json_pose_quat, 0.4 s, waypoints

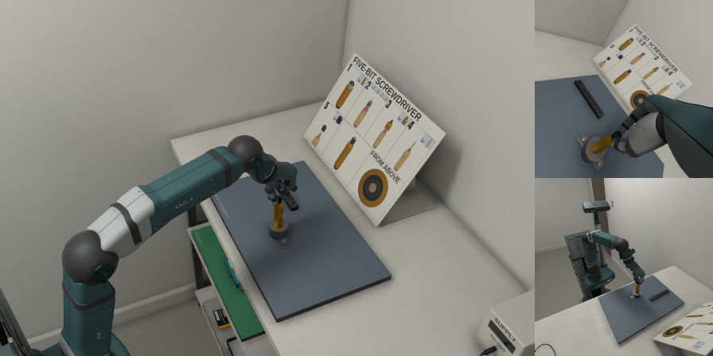R 586 60 140, 0 0 -100, 100 8 0, 2, tips 16 35 125, 16 59 125, 7 45 70. Camera 4 -702 1068, 43 60 -67, 82 -57 1
{"arm": {"position": [0.586, 0.060, 0.140], "rotation": [0.000, -0.677, -0.736, 0.000], "gripper": 0.002, "thumb": [0.016, 0.035, 0.125], "index": [0.016, 0.059, 0.125], "middle": [0.007, 0.045, 0.070]}}

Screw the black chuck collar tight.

{"arm": {"position": [0.586, 0.060, 0.139], "gripper": 0.009, "thumb": [0.012, 0.031, 0.124], "index": [0.019, 0.065, 0.126], "middle": [0.007, 0.045, 0.069]}}
